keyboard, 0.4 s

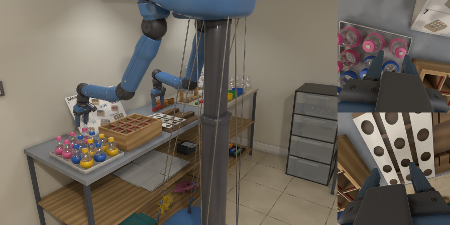R -91 590 1948, 0 100 0, 74 0 68, 68. L -540 585 1598, -21 97 15, 61 1 79, 44. Base. Camera 740, -1 32 95, 100 3 0

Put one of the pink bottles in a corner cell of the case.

L> d4 f15 w18
